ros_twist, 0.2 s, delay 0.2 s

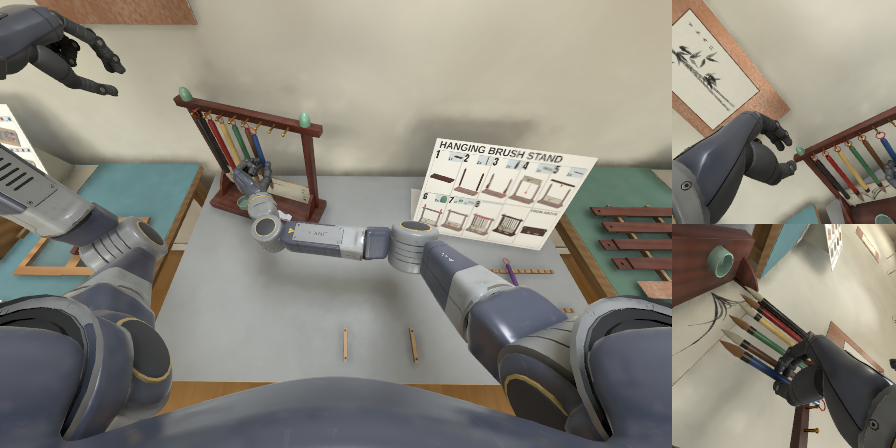R 574 205 240, 97 -24 1, 24 97 1, 9, tips 15 34 124, 24 58 125, 7 59 125, -10 41 59, -21 40 54. L 510 380 491, 55 -10 -83, -82 14 -56, 22, tips 15 -28 125, 24 -65 125, 6 -65 126, -10 -40 66, -22 -39 60. Base. Head 0 57. Camera 103 2 674, 54 0 -84, 0 -100 0

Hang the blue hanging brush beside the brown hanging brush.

right_twist: {linear: {x: 0.006, y: -0.005, z: 0.001}, angular: {x: 0.00, y: 0.00, z: 0.00}}
right_gripper: {position: 0.000}
right_thumb: {thumb_x: 0.000, thumb_y: 0.000, thumb_z: 0.000}
right_index: {index_x: 0.000, index_y: 0.000, index_z: 0.000}
right_middle: {middle_x: 0.000, middle_y: 0.000, middle_z: 0.000}
right_ring: {ring_x: 0.000, ring_y: 0.000, ring_z: 0.000}
right_little: {little_x: 0.000, little_y: 0.000, little_z: 0.000}
left_twist: {linear: {x: 0.000, y: 0.000, z: 0.000}, angular: {x: 0.00, y: 0.00, z: 0.00}}
left_gripper: {position: 0.022}
left_thumb: {thumb_x: 0.000, thumb_y: 0.000, thumb_z: 0.000}
left_index: {index_x: 0.000, index_y: 0.000, index_z: 0.000}
left_middle: {middle_x: 0.000, middle_y: 0.000, middle_z: 0.000}
left_ring: {ring_x: 0.000, ring_y: 0.000, ring_z: 0.000}
left_little: {little_x: 0.000, little_y: 0.000, little_z: 0.000}
cmd_vel: {linear: {x: 0.000, y: 0.000}, angular: {z: 0.00}}
head: {pan: 0.00, tilt: 0.00}
